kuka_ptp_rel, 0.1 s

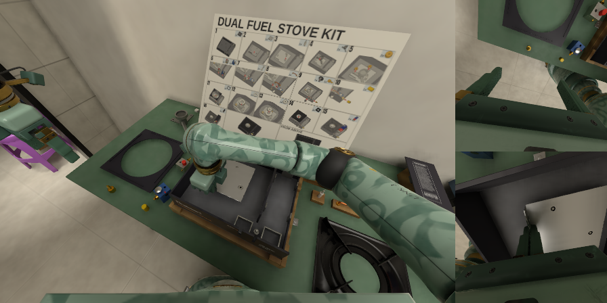R joints 70 4 -78 97 108 -127 68, 389 48 90, 0 0 -100, 90 -43 0, 1. L joints 85 79 -62 113 143 -133 63, 401 413 256, 0 0 -100, -34 -94 0, 110. Torso joints 314. Base. Head 0 50. Camera 153 0 546, 64 0 -76, 0 -100 0

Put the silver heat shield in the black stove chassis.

R: PTP_REL {A1 -1.12, A2 -0.13, A3 0.24, A4 -0.58, A5 -1.34, A6 0.14, A7 -0.86}
R: GRIP(0.0)
